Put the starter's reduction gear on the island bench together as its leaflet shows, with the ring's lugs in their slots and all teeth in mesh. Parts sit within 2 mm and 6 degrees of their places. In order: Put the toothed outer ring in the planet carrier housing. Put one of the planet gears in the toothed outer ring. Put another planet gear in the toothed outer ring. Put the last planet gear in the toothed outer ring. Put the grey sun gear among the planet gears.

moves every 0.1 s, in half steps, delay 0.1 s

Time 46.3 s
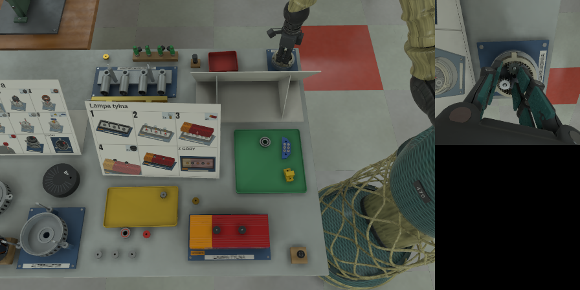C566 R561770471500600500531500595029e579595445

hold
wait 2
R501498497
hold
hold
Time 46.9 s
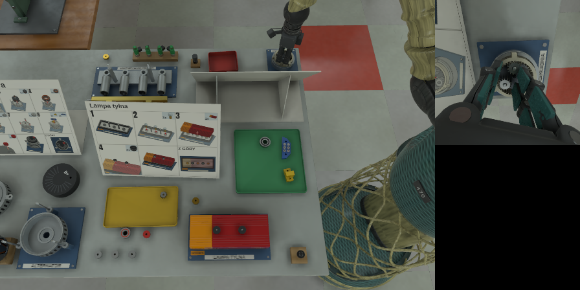C566 R561770471500600500531500595029e579595445

hold
R500466500
R498432496
R490410485500496500500e521438425
R482404471500492500503e519438413
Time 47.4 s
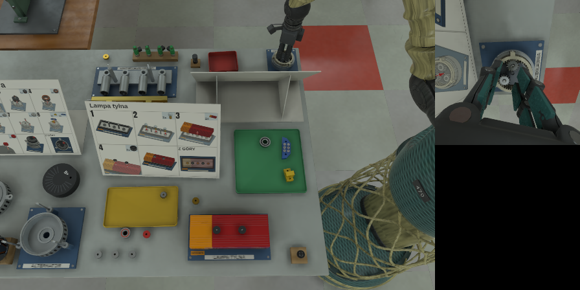C566 R560758470500600500530500595029e583586435

R468406456500488500500e517444409
R456414447500486500500e513452414
R450422445500484500500e512460416
R447428447499482498500e516464419
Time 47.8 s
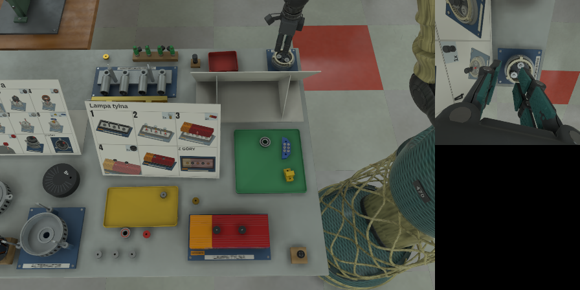C566 R551738459499600501520499598032e587574414

R447430447499482498500e520468423
R448426444498482501500e524468426
R449424439498482501500e525472432
R448428437500482500500
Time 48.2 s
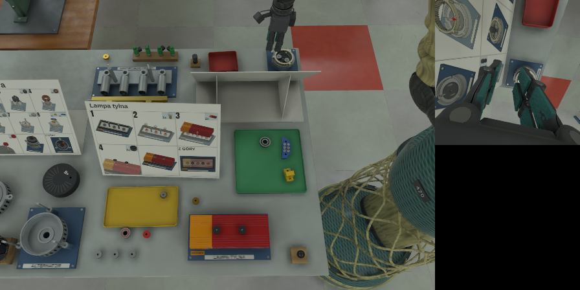C566 R541725449500600500508500600032e591567397

R442436438500482500500
R438444435498482501500
R437454429497484499500
R437462425498484501500
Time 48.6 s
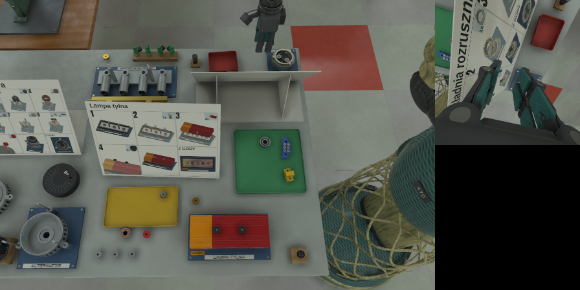C566 R528711435500600501495499600032e594565384

R434474419498484501500
R432484419498486501500
R432494419498488501500e473512458
R431498417498488501500
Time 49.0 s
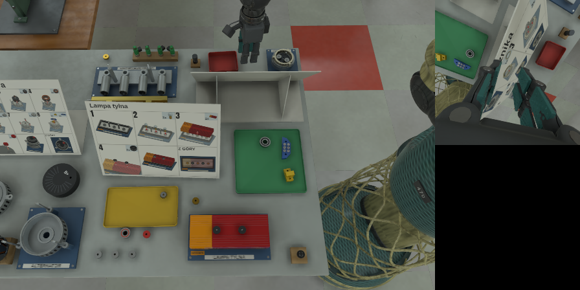C566 R514706417500600500484500599032e591566374

R432500416500486500500
R432500416498486501500
R433502418498488501500
R432500419498488501500
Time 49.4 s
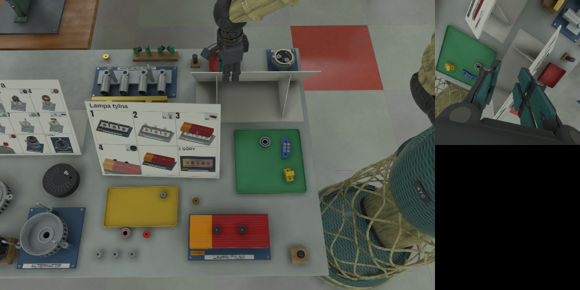C566 R499706399501600500474500597032e584570365

R431500417498488501500
R432502416498488501500e464526462
R433508418499486503500
R433516418498486501500
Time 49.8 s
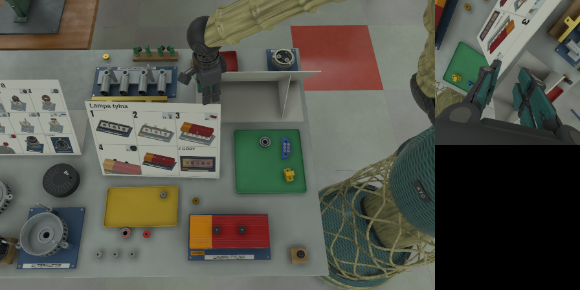C566 R484706381501600500465500594032e576575357

R435528421498486501500
R439542424498486501500
R444556428499484503500
R448566432499484503500
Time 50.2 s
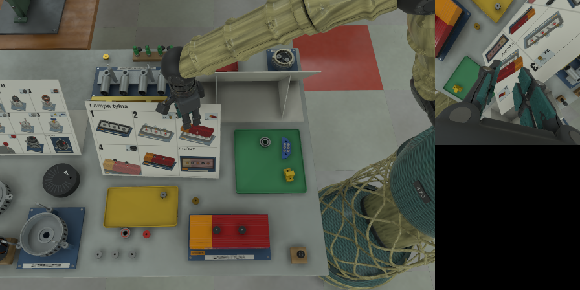C566 R469715362501600500453500588032e564584351

R454574439498486501500e443554474
R459580445500486500500
R459584445501484502500
R460584446499484503500
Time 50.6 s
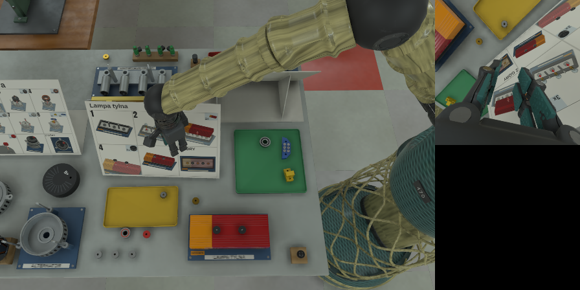C566 R460730350501600501445500583032e552597345

R460582446499486503500
R460584446499486503500
R460584446498486501500
R462586450498486501500
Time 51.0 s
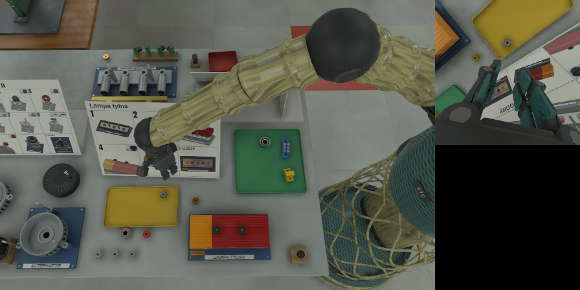C566 R451750337501600500435501576032e541613341

R465590455499488503500
R472592465499490503500e463578477
R483582477e470566482
R493566490e478548493
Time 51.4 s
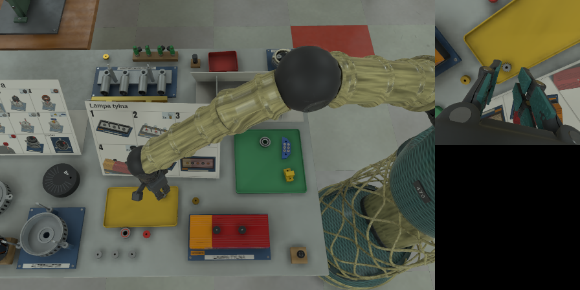C566 R445767329501600500429501571032e532629336

R498536501
R502512504501498502500
hold
hold
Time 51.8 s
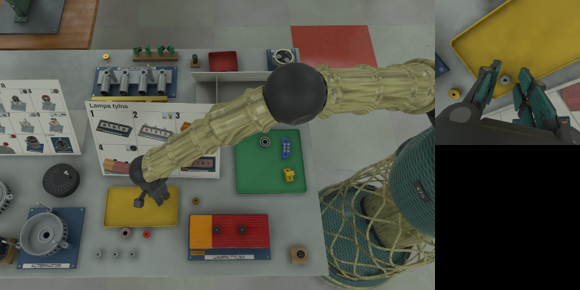C566 R444774328500600500429500570032e531632336

R499510498
R499522498
R500526500
R500520500
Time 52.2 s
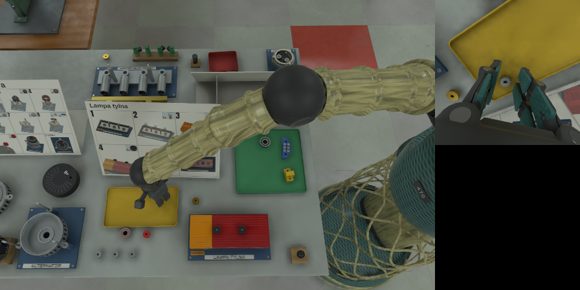C566 R444777328500600500429500570032e530635336

R502510499
hold
hold
hold
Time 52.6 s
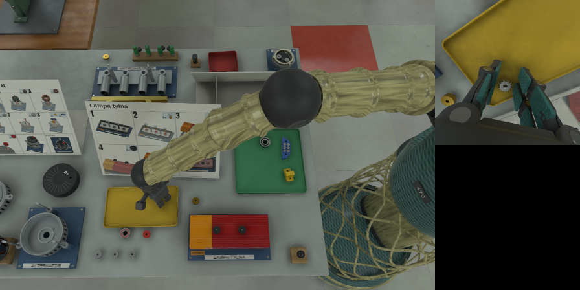C566 R444779328500600500429500570032e529636336

R500498500500500500488
hold
hold
hold
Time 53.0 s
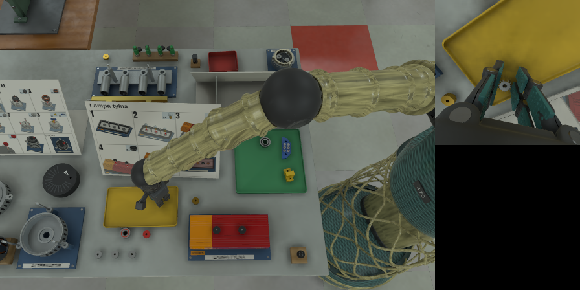C566 R444779328500600500429500570024e529636336

hold
R500500500500500500495
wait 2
R502468499
R503434501
R506406508
R514398518500502500500
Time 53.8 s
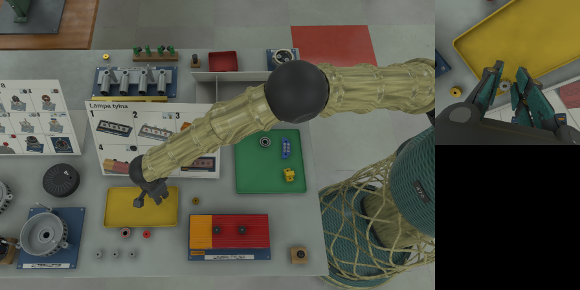C566 R445767329500600500429500570024e533627337

R524400532499504498500
R534408547499506498500e544420522
R539412556500506500500
R540414558502508499500
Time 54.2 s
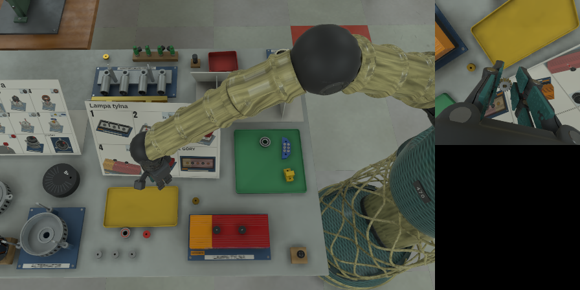C566 R451747338499600500432500573024e543609342

R540414558501508497500
R540414558501508497500
R541414560501506497500
R541414560502506499500
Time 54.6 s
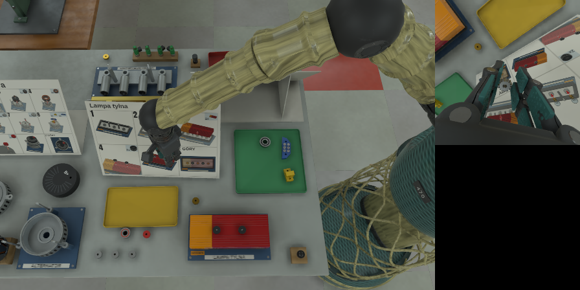C566 R461726352500600500436500577024e554594349

R544418561502508499500
R546424566501508497500e557446526
R551434570499508498500e554450530
R557446576499508498500
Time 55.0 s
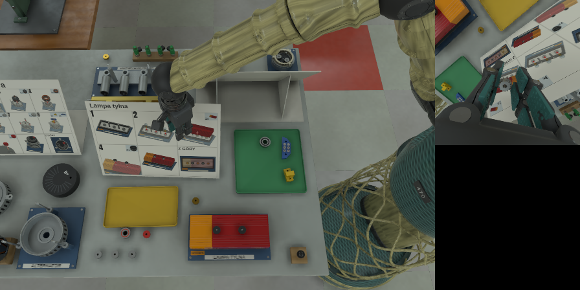C566 R470711365500600500440500580024e567581356

R562460582502506499500
R564472586502506499500
R567484587501506497500
R569494588501506497500
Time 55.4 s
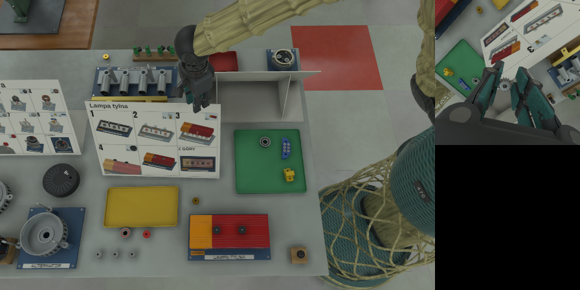C566 R484705383500600500444500583024e578573366

R567500587502506499500e538478537
R568500589502506499500e538480537
R569500588502506499500e538482541
R568500586502506499500e536482542
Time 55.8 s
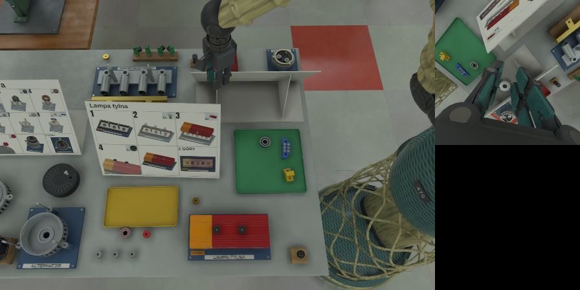C566 R498705402500600500448500585024e587568376

R569500588502506499500e536484542
R568500586502506499500e536486542
R568506586502506499500e532490542
R568512586502506499500e527494542
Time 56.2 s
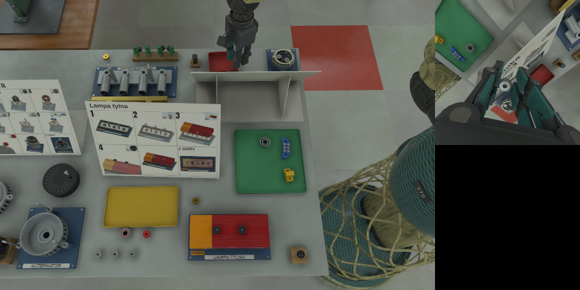C566 R515706423500600500452500588024e595565387

R568522584502506499500e512500527
R567532582502506499500e488506502
R564544577502506499500e474510502
R559552573502506499500e478514530
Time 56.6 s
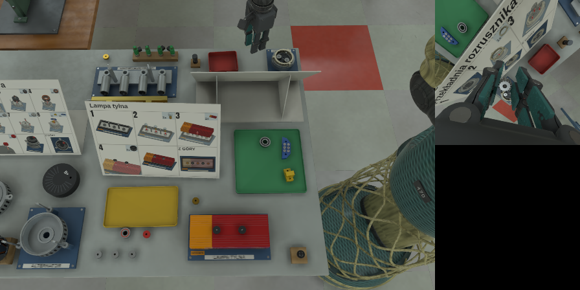C566 R528712438500600499455500590024e595565392

R558562571502508499500
R557568569502508499500
R556572563502506499500
R554572559502506499500
